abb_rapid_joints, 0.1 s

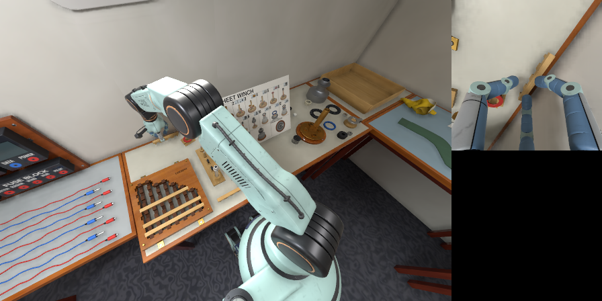R joints -21 51 60 -7 54 25, 630 229 82, 15 0 -99, 99 -1 15, 31, tips 0 -24 147, 20 12 146, -20 12 146. Torso joints 276. Base. Camera 34 176 693, 48 -27 -83, -48 -88 0
MoveAbsJ [-20.6,51.2,60.2,-6.8,53.5,24.6], vmax, fine, tool0;
g_MoveTo 30.7;
Set_thumb [0.0,-23.5,146.6];
Set_index [19.8,11.7,146.4];
Set_middle [-20.3,11.9,146.2];
Set_torso [275.6];
Set_base [0.0,0.0,0.0];

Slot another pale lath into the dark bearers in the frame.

MoveAbsJ [-18.8,57.3,51.2,-6.7,54.4,22.6], vmax, fine, tool0;
g_MoveTo 30.3;
Set_thumb [0.0,-23.3,146.0];
Set_index [19.9,11.9,146.4];
Set_middle [-20.4,12.1,146.1];
Set_base [0.0,-0.2,0.0];
